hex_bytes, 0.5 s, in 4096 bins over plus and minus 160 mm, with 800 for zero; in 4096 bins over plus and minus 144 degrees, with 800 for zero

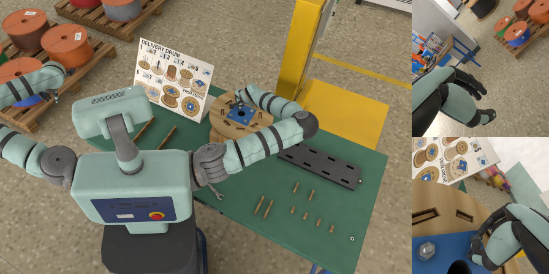R 126 1092 941, -3 100 4, -20 -5 98, 4, tips 15 27 90, 15 48 91, 5 38 53. L -612 941 845, 0 100 0, 93 0 -38, 27, tips 13 -20 104, 18 -59 105, 3 -59 105. Base. Camera 1289, -1 82 57, 100 1 0

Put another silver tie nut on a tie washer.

7F37F77FB8147E2A0FFFF8058477E580F7AF7CE800800800800800800800800800AB9800800800800800800800800800800800800
